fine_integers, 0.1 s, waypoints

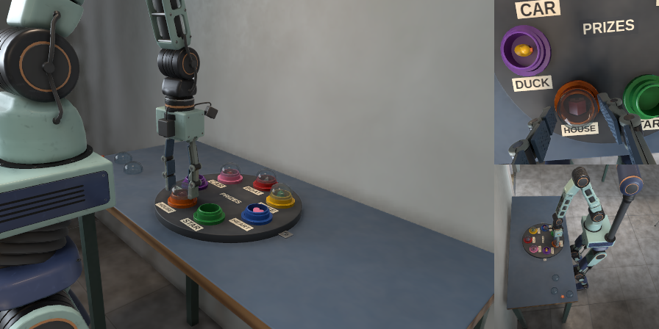R 323 35 62, 0 0 -100, 16 -99 0, 62. Base. Camera -154 -673 412, 66 68 -33, 73 -69 4
32259,3467,6214,-31288,-2576,-78,6249,0,0,0

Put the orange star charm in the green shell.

32259,3467,7714,-31291,-2567,-83,6196,11,-87,0
